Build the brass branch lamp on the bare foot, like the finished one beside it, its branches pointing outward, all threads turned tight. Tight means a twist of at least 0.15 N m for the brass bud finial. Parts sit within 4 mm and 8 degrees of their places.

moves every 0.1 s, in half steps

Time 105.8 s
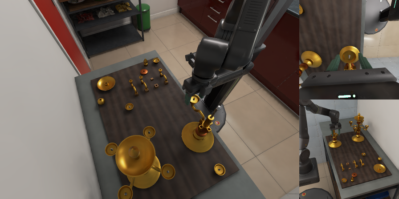C557 R540630332502600497590500544059e582514393

R497464512
R487478537
R478504562498500500472
R470530585498502498500
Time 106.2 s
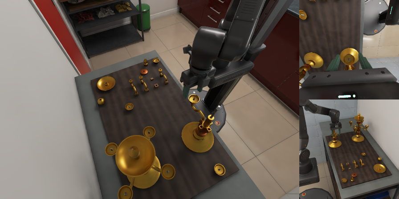C557 R537626339502600496590500544059e583512399

R464546598
R461554604
R461554604498502500500
R461554602
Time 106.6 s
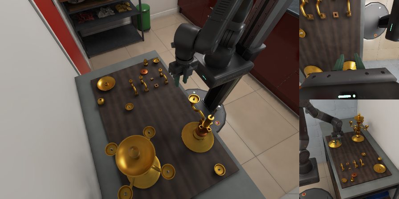C557 R529637361503600495590499543031e579512403

R461552602498500500500
R461552602496500500500
R463554602496502500500
R464554600496502500500
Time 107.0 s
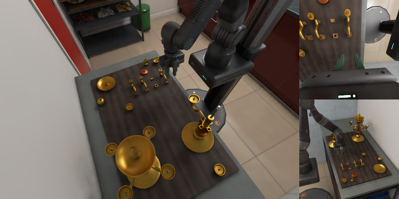C557 R521649384504600491591500542031e568514404

R465548592
R473538573498500500500
R482526548
R491512523500500500500
